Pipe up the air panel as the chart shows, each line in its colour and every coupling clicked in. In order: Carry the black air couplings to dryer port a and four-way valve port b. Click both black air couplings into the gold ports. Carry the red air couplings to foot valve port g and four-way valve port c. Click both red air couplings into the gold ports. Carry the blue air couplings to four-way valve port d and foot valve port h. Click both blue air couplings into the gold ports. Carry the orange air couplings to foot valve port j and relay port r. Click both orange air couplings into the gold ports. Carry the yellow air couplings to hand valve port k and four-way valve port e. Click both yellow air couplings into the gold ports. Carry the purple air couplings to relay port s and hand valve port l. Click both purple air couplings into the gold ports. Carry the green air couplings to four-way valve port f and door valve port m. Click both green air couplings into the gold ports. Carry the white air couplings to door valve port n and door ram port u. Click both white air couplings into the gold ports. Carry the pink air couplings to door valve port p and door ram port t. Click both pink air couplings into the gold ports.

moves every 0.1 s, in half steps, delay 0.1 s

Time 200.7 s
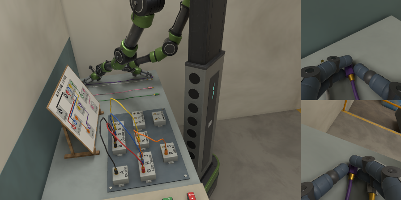C533 R488696654584553514537463415006t500488645i512506647m488516647e527627620 L366696638415552500523537590006t500513645i512494647m488485647e459616567

Rt500522487i500484490m500479490 Lt500478487i500516490m500522489
Rt500520489i500488494m500477490 Lt500480489i500512493m500524489
Lt500482491i500510495
Rm500476489 Lm500525488
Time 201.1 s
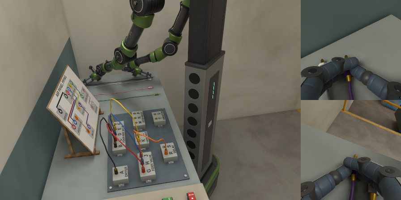C533 R488696654584553513537462415000t500493642i512498642m488515646e527627620 L366696638415552500523538590000t500507642i512502642m488485647e459616567

Rt500518491
hold
hold
hold
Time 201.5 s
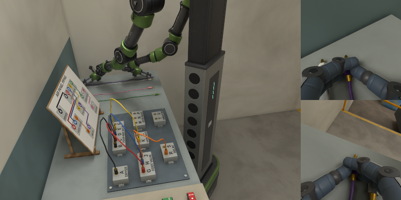C533 R488696654584553513537462415000t500493642i512498642m488515646e527627620 L366696638415552500523538590000t500508642i512502642m488485647e459616567

R503494497 L503494497
R502480499 L505482496
R497462497 L508462494502498499500
R493440495501500502500t500513494i500494497m500479491 L511440488503498497500t500488494i500506497m500522490
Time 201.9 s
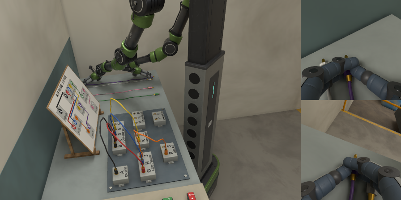C533 R488695654584553513537462415000t500493643i512498642m488515647e528627619 L366695638415553500523538590000t500507642i512502642m488485647e459616566

R492434494501500507500t500507498i500499500m500484494 L513434481508492494500t500494498i500501499m500517493
R492442491498498517500t500504499i500501500m500486495 L514442473516486484500t500496499i500499500m500515494
R492454491498498525500t500505498 L513456468523478478500
R491462489497496528500t500507497i500499499 L513464463527474473500
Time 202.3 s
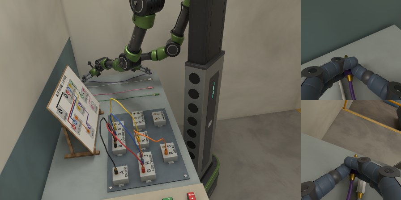C533 R487686653581558514540464415000t500491644i512499643m488515647e532628619 L368686635418557498521532593000t500509643i512501643m488485647e465622559

R490462488497494531500 L515466456531474472500
R487462485497492531500 L517462452531474472500
R486458483497492534500 L519456445534476472500
R486454480497490534500 L521450441534476472500
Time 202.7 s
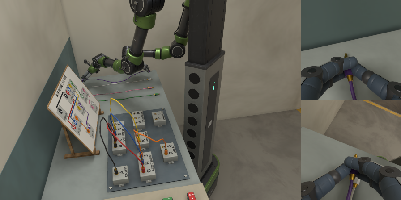C533 R484680651569571515548471417000t500491644i512500643m488515647e539630617 L370681628428570498510513599000t500509644i512500643m488486647e469625553

R486450477497490534500 L521442435534476472500
R484448474497488534500 L523434431535476473500
R481444471495486535500 L524426425535476473500
R480442470495484535500 L526420419536476475500t500493497i500502499m500516493
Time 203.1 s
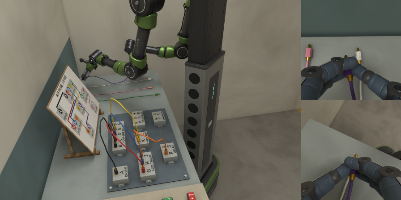C533 R481673647554583517558479421000t500491644i512500643m488515647e547632616 L374672618440580504498494600000t500509644i512500643m488486647e474629544

R477440467495482535500 L528412412536478478500t500490496i500504498m500518492
R475438464495480535500 L530404405536478478500t500488494i500506497m500520491
R475438461494478534500 L532400401536478480500t500485493i500508496m500522490
R474440459494478534500 L533398399534480482500t500483491i500509495m500524488
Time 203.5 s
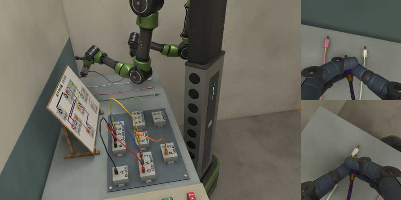C533 R477664642535592520568490428000t500491644i512500643m488515647e553633615 L378658604450585514484475595000t500509643i512502642m488486647e480631536

R474442457494478534500 L535398398533482483500t500481490i500510494m500526487
R473444455494476534500 L536398400531482484500
R472446451493476532500 L537400398528484484500
R472446448493476529500 L540404399527484485500t500482491i500509495
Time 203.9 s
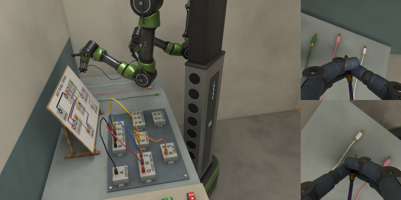C533 R473656636517596520577500436000t500491644i512500643m488515647e557633615 L383644590455586524473461588000t500508643i512503642m488486647e487633530

R472448445493474529500 L543406396527486485500
R473450442493474529500 L548408395526488484500
R475454442493474529500 L546416402524490482500
R482462447491476526500 L542430413521494482500
